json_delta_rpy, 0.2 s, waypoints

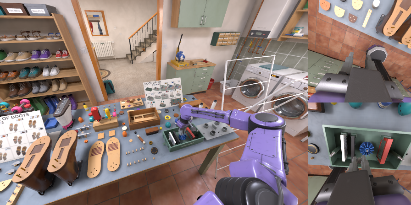R 452 -467 107, -1 1 -100, 4 -100 -1, 15. L 514 530 368, 0 0 -100, 0 -100 0, 38. Base. Camera 125 -44 744, 69 -41 -59, -50 -86 0

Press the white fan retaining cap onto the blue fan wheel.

{"right": {"position": {"x": 5.6, "y": -27.7, "z": -26.8}, "rotation": {"roll": -0.5, "pitch": -0.2, "yaw": 0.0}, "grip": 0.00}, "left": {"position": {"x": 0.5, "y": 0.0, "z": -0.6}, "rotation": {"roll": 0.2, "pitch": 0.1, "yaw": 0.1}}, "base": {"forward": -0.6, "left": 0.0, "turn_left": 0.0}}
